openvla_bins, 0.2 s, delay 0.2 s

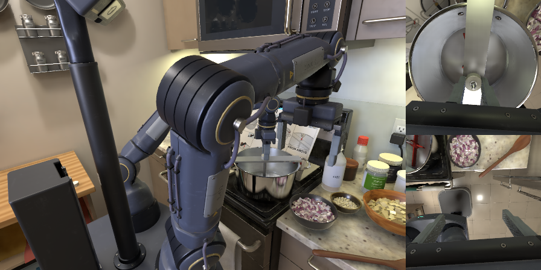R 241 39 516, 5 93 37, 65 25 -71, 110. L 260 82 906, 6 92 38, -7 38 -92, 29. Base. Camera 585, -5 -93 -37

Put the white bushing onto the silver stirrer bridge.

128 128 128 128 128 128 255 128 128 128 128 128 128 103 128 128 128
